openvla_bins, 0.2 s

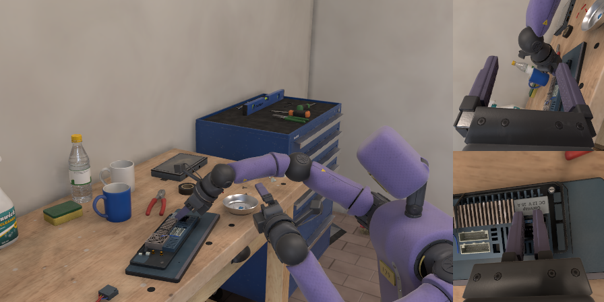R -128 177 1312, -66 63 41, 27 -31 91, 10. L 84 117 1097, -27 -46 85, 17 84 51, 68. Camera 1518, 1 -95 -32

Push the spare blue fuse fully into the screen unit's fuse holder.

128 125 127 128 128 128 0 127 128 128 128 128 128 253
